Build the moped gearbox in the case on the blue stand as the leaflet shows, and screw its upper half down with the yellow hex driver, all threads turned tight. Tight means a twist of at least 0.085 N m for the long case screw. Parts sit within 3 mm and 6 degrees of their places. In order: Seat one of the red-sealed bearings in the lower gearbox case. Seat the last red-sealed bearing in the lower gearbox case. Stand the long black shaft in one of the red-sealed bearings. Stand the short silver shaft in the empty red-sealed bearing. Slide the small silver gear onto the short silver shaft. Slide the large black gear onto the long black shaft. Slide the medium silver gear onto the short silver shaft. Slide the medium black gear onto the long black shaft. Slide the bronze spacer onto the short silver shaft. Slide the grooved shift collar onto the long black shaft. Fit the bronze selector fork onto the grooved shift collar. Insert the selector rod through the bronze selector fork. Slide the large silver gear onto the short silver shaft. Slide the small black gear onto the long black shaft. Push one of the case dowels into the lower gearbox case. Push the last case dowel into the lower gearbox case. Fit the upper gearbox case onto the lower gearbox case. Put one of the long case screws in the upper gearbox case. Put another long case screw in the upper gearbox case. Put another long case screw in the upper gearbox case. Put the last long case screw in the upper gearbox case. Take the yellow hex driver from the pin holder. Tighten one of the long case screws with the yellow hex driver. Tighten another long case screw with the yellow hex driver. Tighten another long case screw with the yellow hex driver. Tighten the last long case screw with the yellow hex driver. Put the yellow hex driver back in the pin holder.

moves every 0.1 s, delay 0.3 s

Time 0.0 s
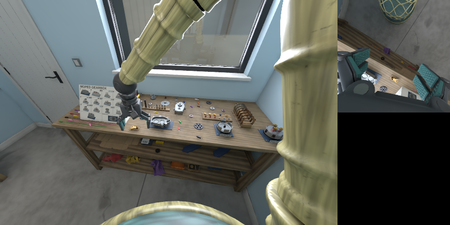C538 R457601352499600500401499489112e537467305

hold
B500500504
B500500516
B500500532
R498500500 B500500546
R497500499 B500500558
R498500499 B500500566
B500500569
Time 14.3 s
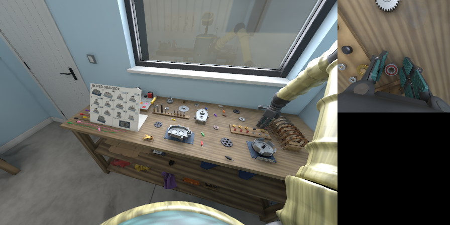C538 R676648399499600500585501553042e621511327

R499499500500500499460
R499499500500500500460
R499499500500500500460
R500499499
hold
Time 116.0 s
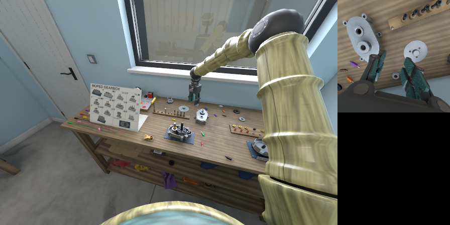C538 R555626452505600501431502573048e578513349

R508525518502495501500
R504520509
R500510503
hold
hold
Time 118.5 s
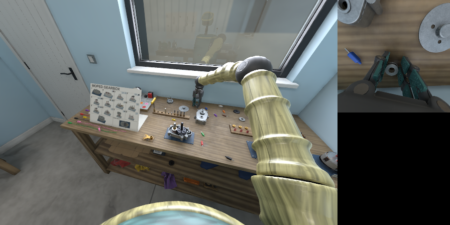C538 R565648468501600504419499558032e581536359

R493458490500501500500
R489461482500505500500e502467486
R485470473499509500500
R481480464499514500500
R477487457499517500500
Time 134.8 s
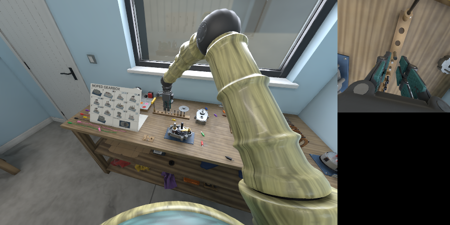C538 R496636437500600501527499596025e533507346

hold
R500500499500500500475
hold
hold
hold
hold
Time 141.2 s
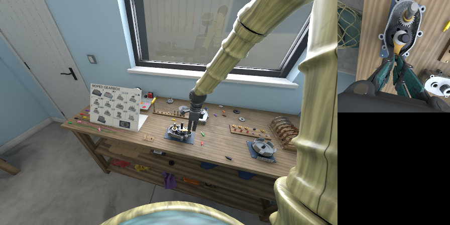C538 R535628375499600501527499596015e559470312

hold
hold
R499493500
R499483499
R503474500
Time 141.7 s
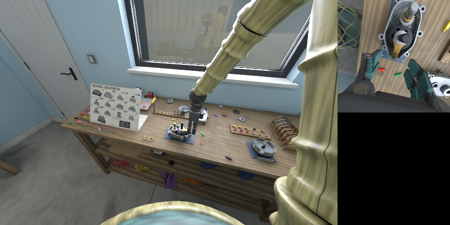C538 R535628375499600501527499596068e559470312

R508469502
R519477508e521494486
R533491514e529502497
R543502518e531508506
R547506519e530510508
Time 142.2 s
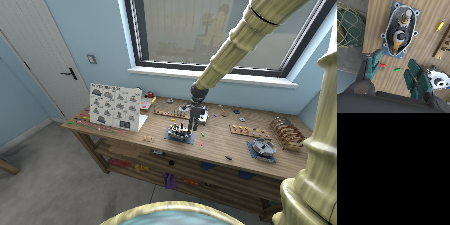C538 R538617376499600502526498596068e565465303

R547507519e529512509
R548507519e529513508
R548506520e529513508
R548507519e528514507
R548507519e528515507
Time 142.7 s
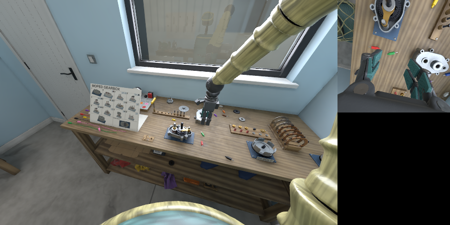C538 R562618385499600501527499596068e583471307

R547506519e527515507
R548506519e527516507
R547507519e526517507
R547507519e525518506
R547506519e525519506
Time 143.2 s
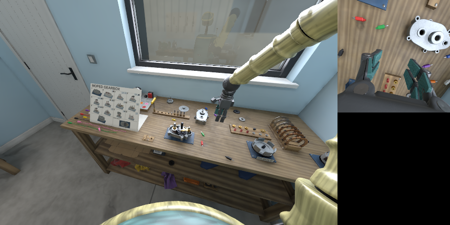C538 R592622397499600501527499596068e599480310

R547506519e524520506
R547506519e523521507
R548507519e523522507
R547507519e522523507
R547506519e521525508
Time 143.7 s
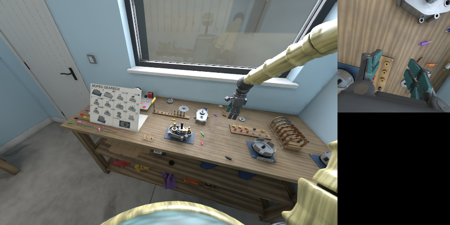C538 R616625406499600501527499596068e614491314

R547506519e519526508
R541511517e516526510
R531518513e513524511
R518522508e508520511
R506522503e503514509
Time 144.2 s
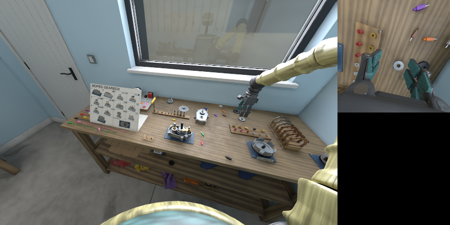C538 R644630417499600501527499596068e625505318

R499515500e501508505
R498505499
hold
hold
hold
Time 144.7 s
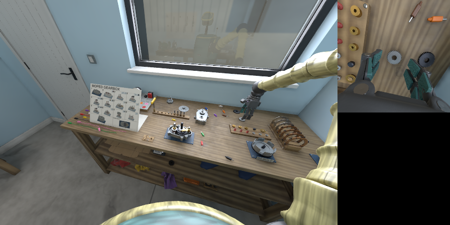C538 R649640419500600501527499596068e628512322

hold
hold
R498499500
hold
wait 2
R499509501
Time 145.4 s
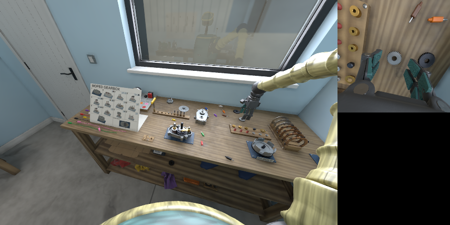C538 R649640419500600501527499596068e628512322

R498519502
R499522501
R500518500
R499510499
hold
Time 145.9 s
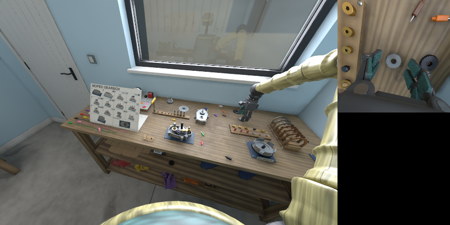C538 R649646419500600501527499596068e627516325

R499499500
hold
hold
hold
R499499499500500500460
R499499499500500500460
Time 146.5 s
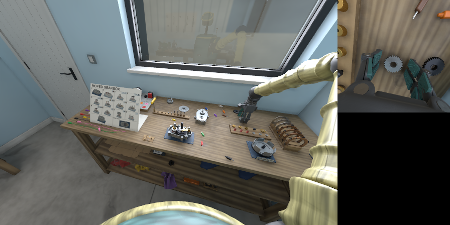C538 R649649419500600501527499596068e627517326

R499499500500500500460
R500499500500500500460
R499499500500500500490
R499499500500500500490
R499499500500500500490
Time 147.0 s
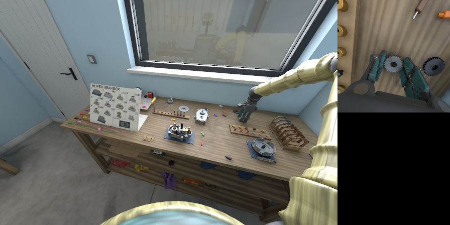C538 R649649419500600501527499596045e627517326

hold
R500494499
R500484499
R499471499e500486490
R498459499e499480486
R492457497e495476486
R480464494e490475488
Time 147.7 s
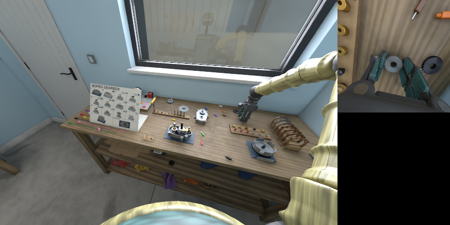C538 R649645419499600501527499596045e627514323

R467475491e484474490
R455484488e480474493
R449490486e477475495
R448492486e476477496
R449493486e476479496
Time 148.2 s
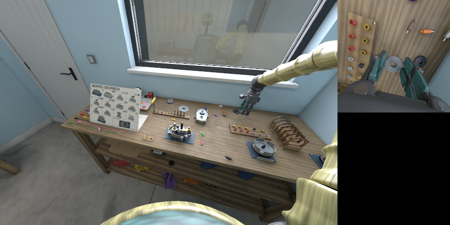C538 R635627416500600502527499596045e621500317

R448493485e475479496
R448492485e475480496
R448492485e474481497
R448492486e473483497
R448492486e472483497
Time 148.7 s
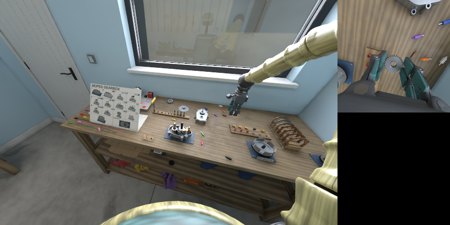C538 R610623409500600502527499596045e606487315

R449492486e472485497
R449492486e472486496
R449493486e471487496
R448492486e471487496
R449492486e471488496
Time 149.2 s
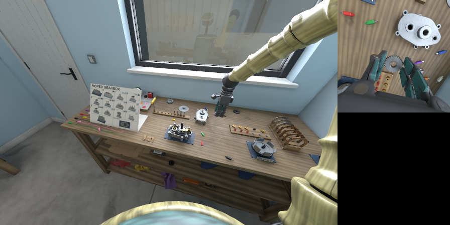C538 R582619402500600501527499596045e590478313

R450493486e470489496
R449493485e470490495
R448492486e470491494
R449493486e470492495
R449494486e470493495
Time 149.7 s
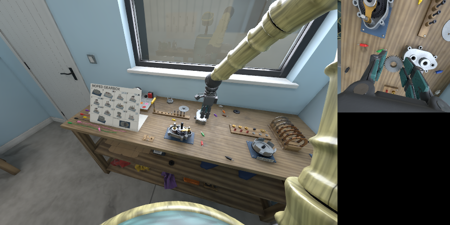C538 R554616394500600501527499596045e572471311

R448496485e469494495
R448497485e469496495
R452499487e471498497
R457504489e473500500
R468510492e479504505
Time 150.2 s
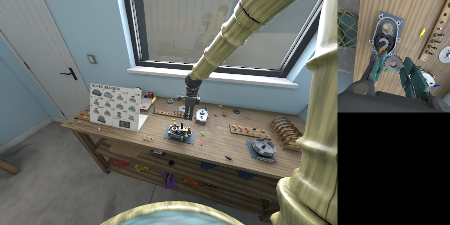C538 R525613386500600501527499596045e554467308

R483516496
R495515498
R500508500
R500501500
hold
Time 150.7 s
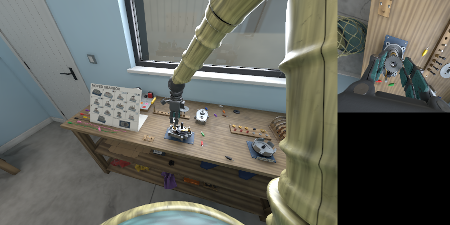C538 R508618382499600501527499596045e543469311

hold
R500502500
R500505500
R500507499
R500509499
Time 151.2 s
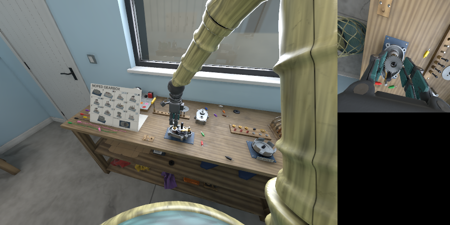C538 R508619382499600501527499596045e543470311

R500514500
R500517500
R500516500
R500513500
R500507500
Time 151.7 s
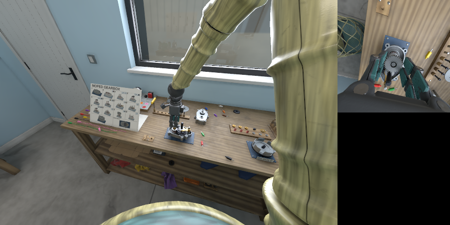C538 R508626382499600501527499596045e541473315

hold
hold
hold
hold
hold
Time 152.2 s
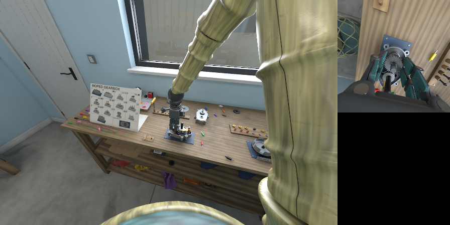C538 R508629382499600501527499596045e539474317

R500500500e504501502
hold
hold
hold
R500500499500500500523
hold
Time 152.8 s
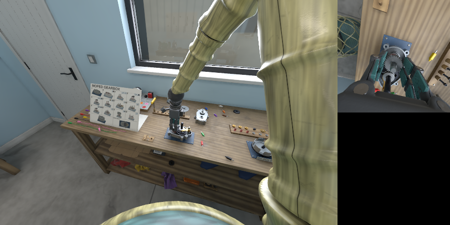C538 R508630382499600501527499596045e540475318

hold
hold
R499498500
R499490500
R500479500
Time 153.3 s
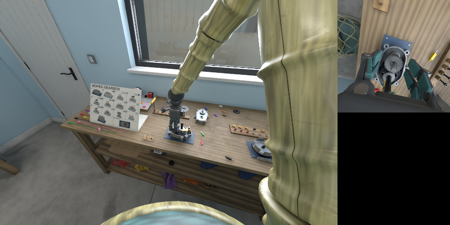C538 R508630382499600501527499596068e541475318

R504469501
R510465503500498500500e519486482
R523474510500496500500e529492491
R537488517500493500500e535500501
R546497522499492500500e539506508
